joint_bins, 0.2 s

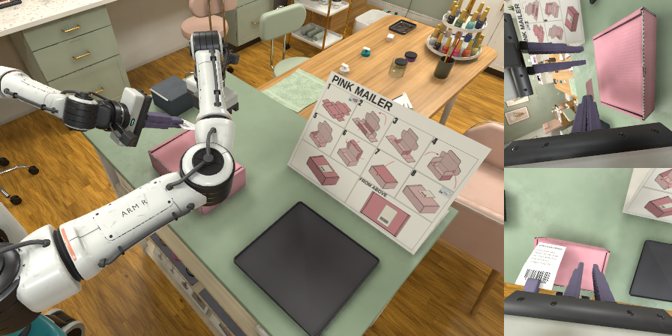R joints 90 29 -75 64 83 -104 51, 581 -227 161, -1 0 -100, -29 -96 0, 22. L joints 88 7 -91 98 34 -75 -9, 574 -111 182, 77 -26 -58, -55 18 -82, 0. Torso joints 385. Base. Camera 28 -611 776, 60 31 -74, 45 -89 0

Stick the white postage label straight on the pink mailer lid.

126 128 128 121 126 132 127 44 122 106 122 120 119 120 140 0 134 128 128 128
